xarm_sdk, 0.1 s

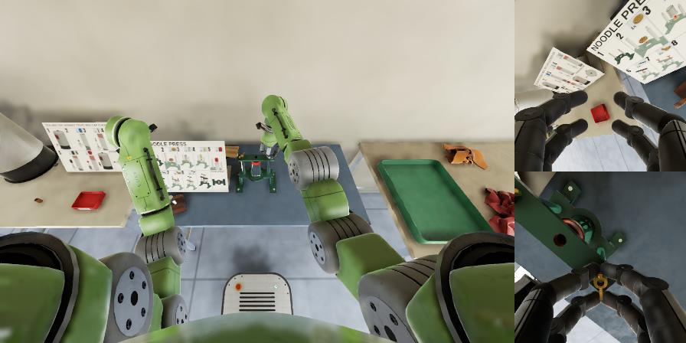R 655 -61 263, 0 1 -100, 72 -69 -1, 0, tips 18 -7 146, 18 7 146, -18 8 146, -18 -6 146. L 551 464 409, 45 54 -71, -38 -60 -71, 28, tips 18 22 147, 18 -22 147, -18 -22 147, -18 22 147. Base. Head 0 54. Camera 107 2 886, 58 0 -82, 0 -100 0
right.set_servo_cartesian([655.1, -60.8, 263.1, -179.7, -0.1, 46.3])
right.set_gripper_position(0)
right.move_thumb(18.3, -6.5, 145.8)
right.move_index(18.4, 7.0, 146.0)
right.move_middle(-18.4, 7.5, 145.9)
right.move_ring(-18.4, -6.1, 145.8)
left.set_servo_cartesian([551.3, 463.7, 408.8, -135.0, -3.6, -36.1])
left.set_gripper_position(187)
left.move_thumb(18.2, 21.8, 146.9)
left.move_index(18.4, -21.9, 146.9)
left.move_middle(-18.4, -21.9, 146.7)
left.move_ring(-18.4, 21.9, 146.6)
base.move(0.0, 0.0, 0.0)
head.move(-0.1, 54.4)

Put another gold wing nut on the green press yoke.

right.set_servo_cartesian([654.8, -62.6, 260.8, -179.7, 0.0, 19.9])
right.move_thumb(18.3, 14.3, 133.8)
right.move_index(18.4, -23.1, 126.8)
right.move_middle(-18.4, -22.5, 127.8)
right.move_ring(-18.4, 22.0, 128.7)
left.set_servo_cartesian([551.3, 463.5, 409.0, -135.0, -3.6, -36.1])
left.set_gripper_position(184)
left.move_index(18.4, -21.5, 147.0)
left.move_middle(-18.4, -21.9, 146.8)
left.move_ring(-18.4, 21.8, 146.7)
base.move(0.1, 0.1, 0.0)
